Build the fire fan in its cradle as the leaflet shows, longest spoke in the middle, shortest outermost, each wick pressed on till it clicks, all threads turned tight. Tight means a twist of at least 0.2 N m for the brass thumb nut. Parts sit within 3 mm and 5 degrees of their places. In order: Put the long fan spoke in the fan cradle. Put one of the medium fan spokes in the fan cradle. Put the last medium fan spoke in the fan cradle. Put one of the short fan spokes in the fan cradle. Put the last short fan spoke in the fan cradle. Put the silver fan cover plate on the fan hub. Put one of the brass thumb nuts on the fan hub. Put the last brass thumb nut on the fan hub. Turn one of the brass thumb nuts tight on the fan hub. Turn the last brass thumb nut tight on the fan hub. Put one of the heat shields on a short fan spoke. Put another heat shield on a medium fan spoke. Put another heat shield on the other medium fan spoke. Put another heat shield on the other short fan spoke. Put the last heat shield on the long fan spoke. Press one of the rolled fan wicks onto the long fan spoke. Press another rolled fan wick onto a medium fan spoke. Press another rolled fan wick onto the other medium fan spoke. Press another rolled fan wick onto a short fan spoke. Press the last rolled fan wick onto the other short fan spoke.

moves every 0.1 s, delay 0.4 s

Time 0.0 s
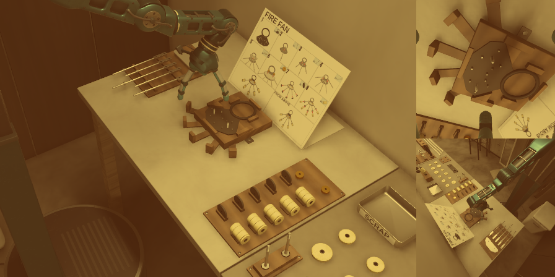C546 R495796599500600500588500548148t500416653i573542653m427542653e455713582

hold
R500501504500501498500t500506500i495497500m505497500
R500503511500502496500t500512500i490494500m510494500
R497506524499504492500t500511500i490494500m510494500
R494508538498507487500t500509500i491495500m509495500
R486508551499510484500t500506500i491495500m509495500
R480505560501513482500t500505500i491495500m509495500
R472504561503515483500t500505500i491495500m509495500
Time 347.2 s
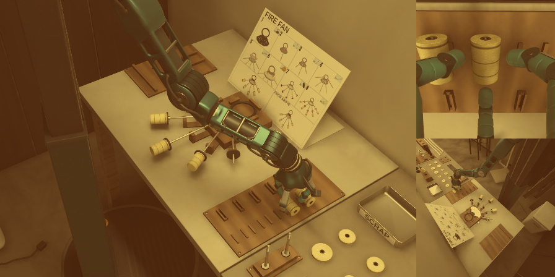C546 R558822503500600500400500493053t500465652i530518653m470517652e486738529

hold
Rt500505500i495497500m504498500
hold
Rt500505500i495497500m504498500
Rt500505500i495497500m504498500
Rt500505500i495497500m504498500
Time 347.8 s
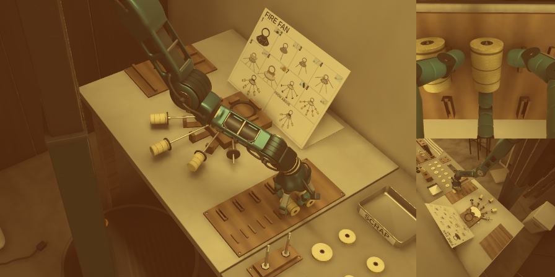C546 R558823503500600500400500493051t500466652i530517653m471517652e487738529

Rt500505500i495497500m504498500
Rt500499500i499499499m504497500
Rt500504499i493496497m506497498
Rt500510496i486492494m512493495
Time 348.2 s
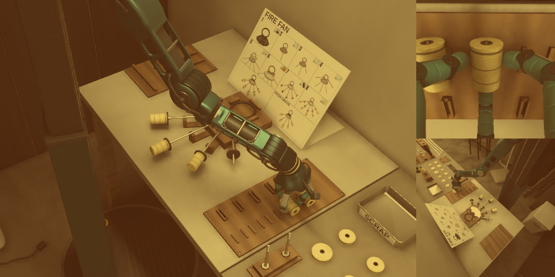C546 R558823503500600500400500493040t500472652i524514653m475514652e487738529

hold
Ri488493495m510494495
hold
Ri488493495
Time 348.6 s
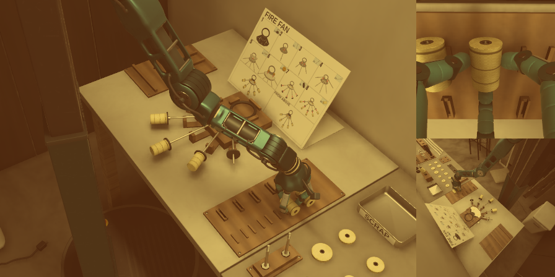C546 R558823504500600500400500493036t500474653i522513653m477513652e487738529

hold
hold
R500487500
R498475500500497500500
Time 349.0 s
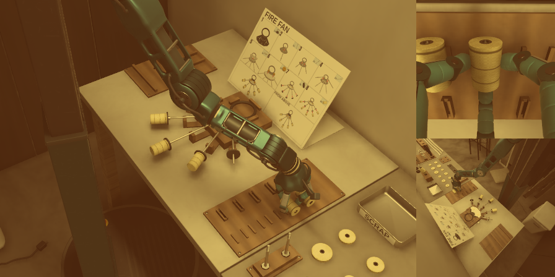C546 R558823503500600500400500493034t500474652i522513653m478513652e487738529

R491473503498485498500
R482480507497472496500t500511496i487491494m510493496
R478488509496463495500t500512495i485490493m512492495
R477493509494460495500t500513495i484489492m514492494
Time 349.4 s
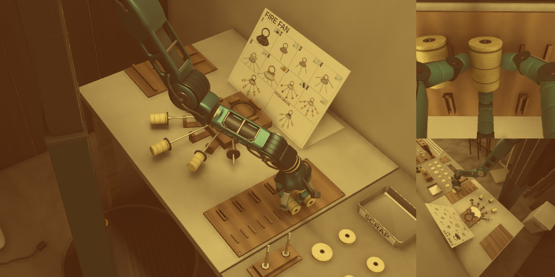C546 R558818503500600500400500491034t500474652i522513653m478513652e484740530

R477497509493459495500i484489492
R477498509493460496500i484489492
R478499509492460497500i484489492m513492494
R477500510491460498500i484489492m513492494
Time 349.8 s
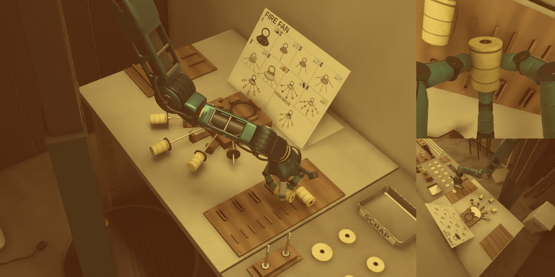C546 R550812507508600495415504447034t500474652i522513652m478512652e474744532

R477500511491460498500i484489492m513492494
R477501513491461497500i484489492m513492494
R478501515492461497500i484489492m513492494
R478501516493461497500i485488492m513491494
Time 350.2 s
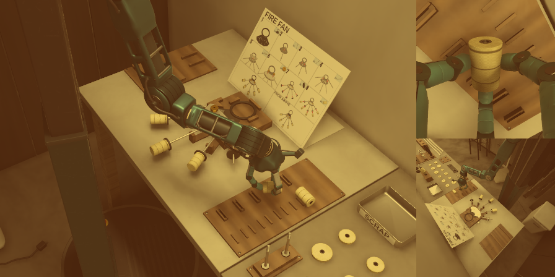C546 R541811510518598490457499410034t500474652i522513652m478512652e468747535

R478500516492461496500i485488492m513491494
R478501517491461495500i485488492m513491494
R478502517490461495500t500513494i485488492m513491494
R479504517489462495500i485488492m513491494
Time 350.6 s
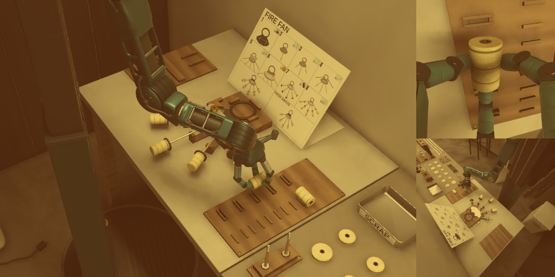C546 R532811516528596491512488401034t500474652i522513652m479512652e462749539

R480506517489464495500i485488492m513491494
R481510515490468495500t500513495i485488492m513491494
R488517509493480497500i485488492m513491494
R495521504497491500500i485488492m513491494
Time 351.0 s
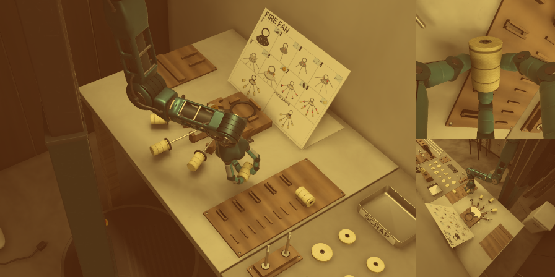C546 R523813524540592497564470429034t500475652i522513652m479512652e454751544

R500515501t500511496i488489494m510493496
Rt500512495i486488492m512492494
Ri488489493m510492495
Rt500509497i490490495m507494497
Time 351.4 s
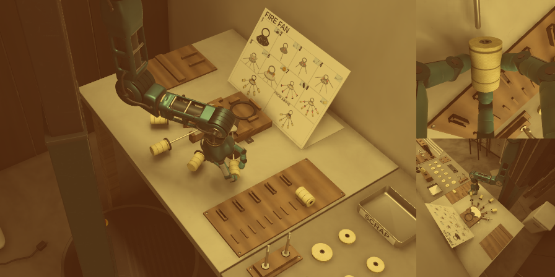C546 R518819528543590501578463450034t500475652i522513652m479512652e448751547

Ri490490495m507494497
Ri490490495m507494497
Rt500510496i490490495m507494496
Ri490490495m507494496
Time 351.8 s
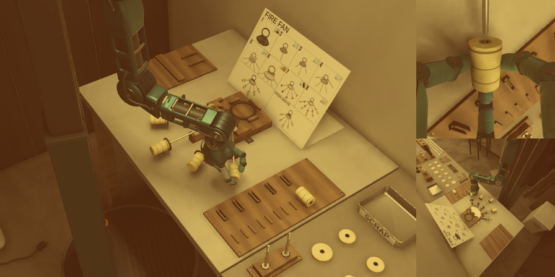C546 R519820528543590501578463450034t500474652i522513652m478512652e449751547

Ri490490495m507494497
Ri490490495m507494497
Ri490490495m507494497
Ri490490495m507494497
R500500502501500499500i490490495m507494497
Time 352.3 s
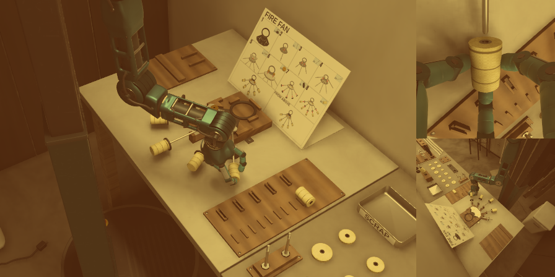C546 R519820528543590500578463450034t500474652i522513652m478513652e449751547

R500500504502500499500i490490495m507494497
R500500505502500500500i490490495m507494497
R499500505i490490495m507494497
R500500506i490490495m507494497
R500500506i491490495m507494497
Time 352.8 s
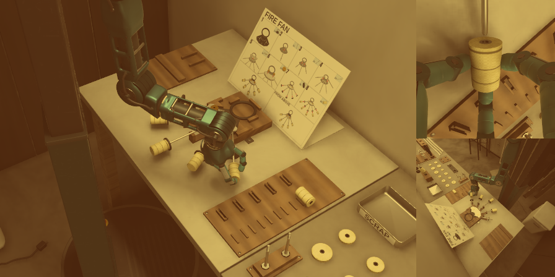C546 R519820529544590502578463449034t500474652i522513652m478513652e449751547

R500500506i491490495m507494497
R500500506t500511496i491490495m507494497
R500500507i490489495m507494497
R500500506i490489495m507494497
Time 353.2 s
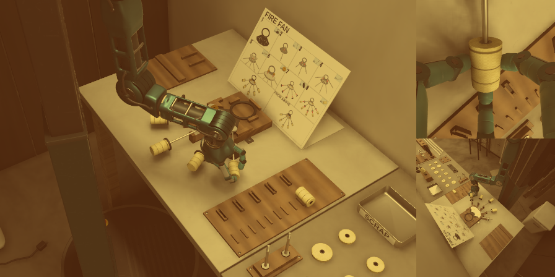C546 R519820531543590502578464449034t500474652i522513652m478513652e448751548

R500500506i490489495m507494497
R500500506i490489495m507494497
R500500506i490489495m506494497
R500500506i490489495m506494497
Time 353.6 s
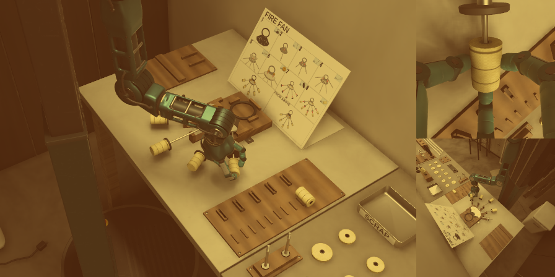C546 R519820534543590502578464449034t500474652i522513652m478513652e447751548

R500499506i490489495m506494497
R500499506i490489495m506494497
R500500506i491489495m506494497
R500500506i491489495m506494498
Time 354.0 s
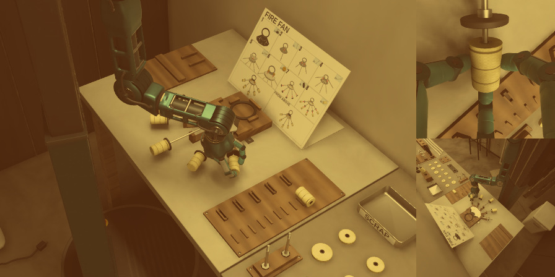C546 R519820536543590502578464449034t500474652i522513652m478513652e446751548

R500500506i491489495m506494498
R500500506i491489495m506494498
R500500506i491489495m506494497
R500500506i491489495m506494497
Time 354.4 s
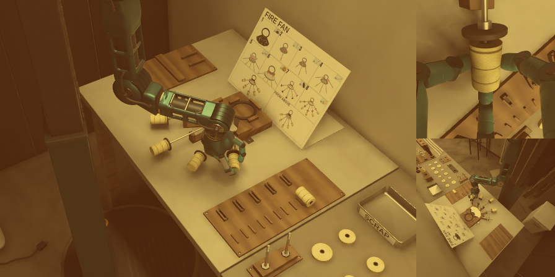C546 R519820539543590502578464449035t500474652i522513652m478513652e446751549

R499500505t500511495i490488494m508493496
R500500504501499500500t500513495i488487494m510492496
R500500503t500514494i487486492m512491494
R500499500i486486492m513490494
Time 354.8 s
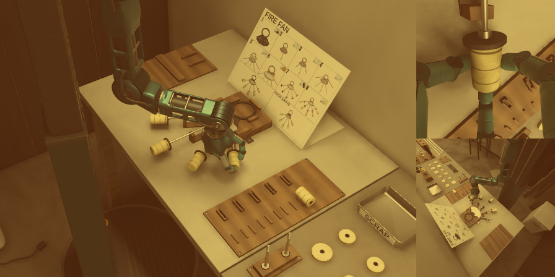C546 R519820540543590502578464449035t500475652i522513652m477513652e445751549

R499500499t500513495i486486492m512490494
R500500498i486486492m512491494
R500499498t500514494i486486492m511491494
R500499498t500510496i491489495m505494498
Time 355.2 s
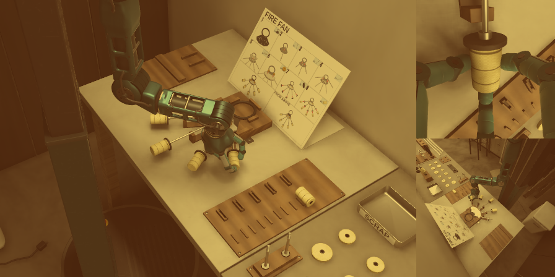C546 R519820540543590503578464449034t500475652i522513652m478513652e445751549

Ri491489495m505495498
R500499498t500512495i489488494m507493497
Rt500514494i488486493m509492496
Rt500507497i494493497m505496498
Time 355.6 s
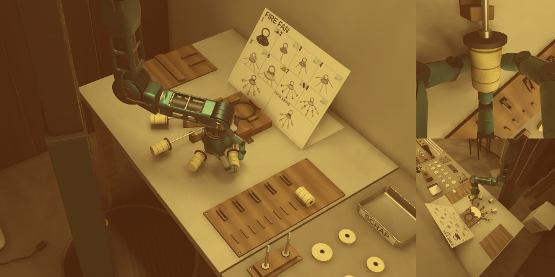C546 R519820540543590503579464449034t500474652i522513652m478513652e445751549

Rt500499500i500500501m500500501
Ri501501500m499501500
Rt500499500i501501500m498501500
Rt500499499i502501499m498501499
R500500500t500498500i502501500m497502500
Rt500493500i506504500m494503500
Rm494503501
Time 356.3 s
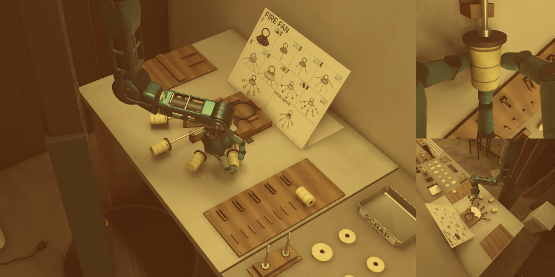C546 R519820539543590503578464449038t500472652i524514653m477513652e445751549

Rt500496500
hold
hold
R499499500
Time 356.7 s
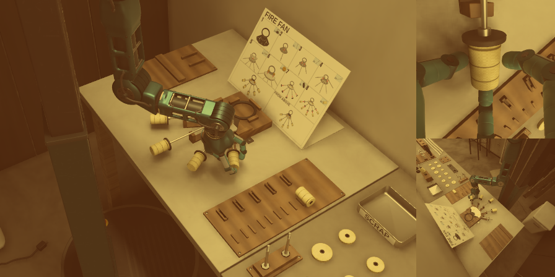C546 R519820539543590503578464449049t500466652i528516653m472516652e445751549

R496492500500500499500
R491482500499500496500
R487472499499502494500
R484465497500504493500
R493464491504513495500
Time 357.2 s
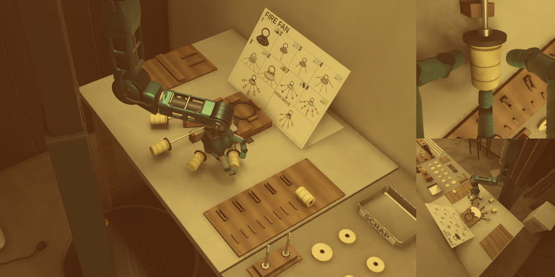C546 R518819539544590503578464449052t500465652i530517653m471517652e444751549

R509470482509526498500
R526481474513538501500
R536491471515542502500
R539497472516544503500
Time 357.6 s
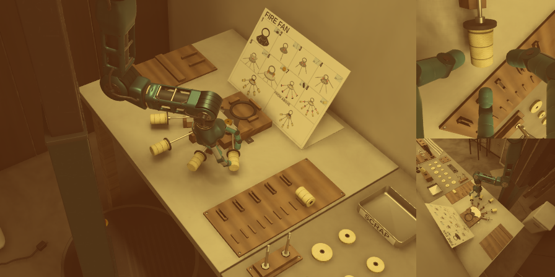C546 R514804537551586499568459439052t500465652i530517653m471517652e436750553

R538499475517544504500
R535499478518544505500
R535499480518545505500
R535499482519545505500
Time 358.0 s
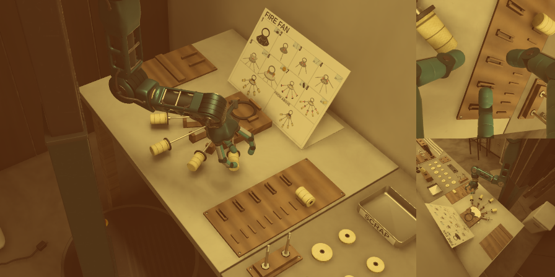C546 R528800525544589489520478405052t500465652i530517653m471517652e447751548

R536500485519545505500
R538500486519545505500
R540499488520545504500
R541500489520545504500
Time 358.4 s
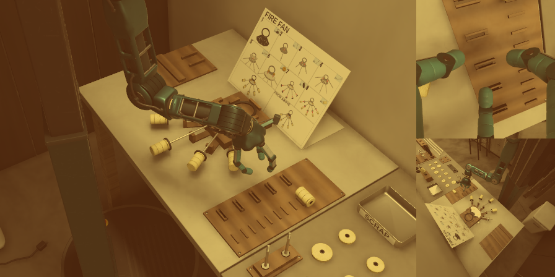C546 R540800518531594489466500406052t500465652i530517653m471517652e459750541

R542503490520545504500
R538510492517540504500
R528520495512530503500
R516526497507518502500
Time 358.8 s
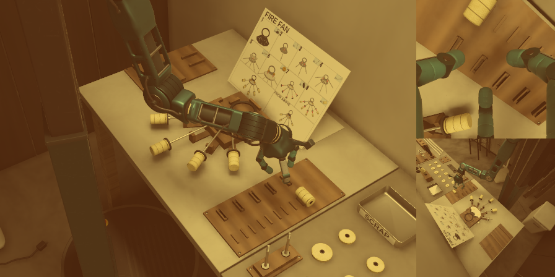C546 R558800512519598503413519455052t500465652i530517653m471517652e472746535

R506527499502508501500
R501520500
hold
hold
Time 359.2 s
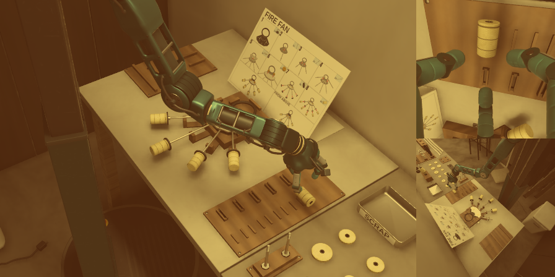C546 R568807510518598512402519493052t500465652i530517653m471517652e483741531

hold
R502511501
R504521502
R504523503
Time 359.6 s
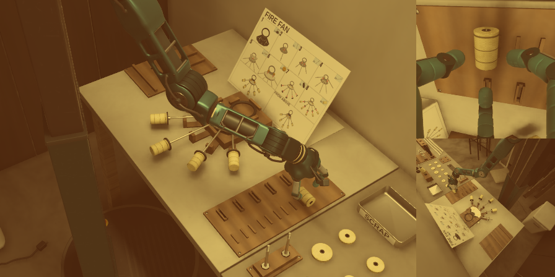C546 R569812510518598512402518494052t500465652i530517653m471517652e484740530

R503519502
R503516502
R502513501
R501508501
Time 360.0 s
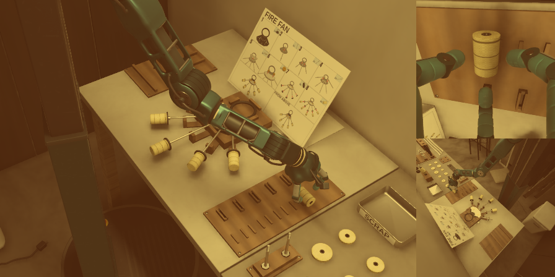C546 R570819511517598512402518494052t500465652i530517653m471517652e488737529

hold
R500500500
hold
Rt500502500i497498500m502499500
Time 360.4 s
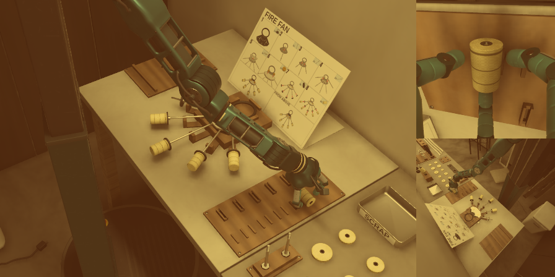C546 R571824511518598511402518494052t500465652i530517653m471517652e494732526

Rt500504500i495497500m504498500
Rt500504500
Rt500504500i495497500m504498500
Rt500504500i495497500m504498500
Rt500504500i499500500m504498500
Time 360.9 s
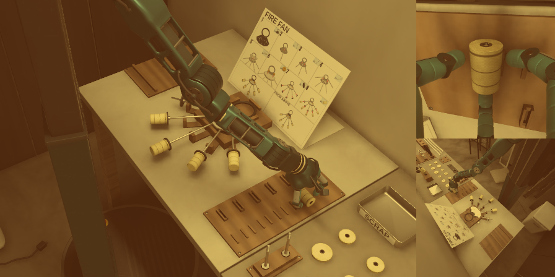C546 R571824511518598511402518494046t500468652i527516653m473516652e494732526

Rt500504500m504497500
Rt500499500i498499499m501500500
Rt500504498i491495496m506496497
Rt500508497i485492494m511494495
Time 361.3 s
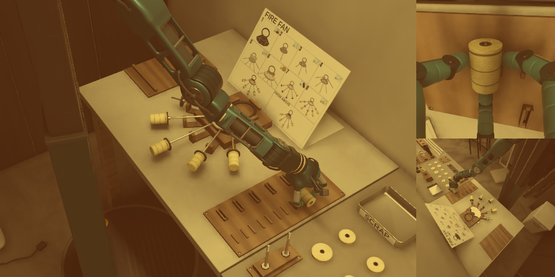C546 R571824511518598511402518494040t500472652i525514653m476514653e494732526

Rt500507498i488493496m509495496
Rt500507498i487492495m508496497
Rt500508497i486492494m508495496
Rt500509497i484491493m510494496
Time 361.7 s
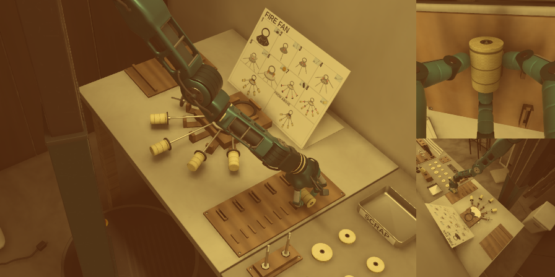C546 R570824511518598511402518494036t500474651i524514652m479512651e494732526

Rt500510496i482489492m511494495
R500498501t500511496i481489491m512493495
R499488500
R497476499i482489491m511494495
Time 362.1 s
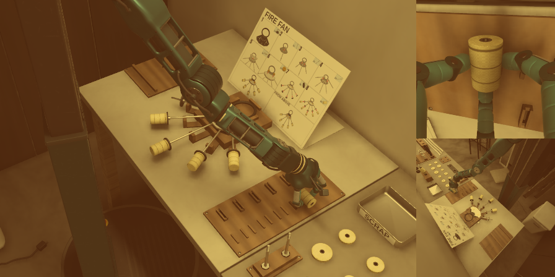C546 R570824511518598511402518494034t500474651i524514653m480511651e494732526

R494468503496492498500i484490492
R490468510492481496500
R490474519487471494500
R491483525484465493500i484489492
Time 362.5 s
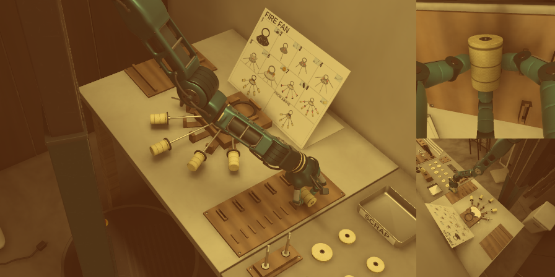C546 R570817511518598511402519493032t500474651i522513652m481511651e489737529

R493491528482462494500i484489492
R494494529482461495500i484489492
R494495529481462497500i484489492
R494496530480462498500i484489492m510494496
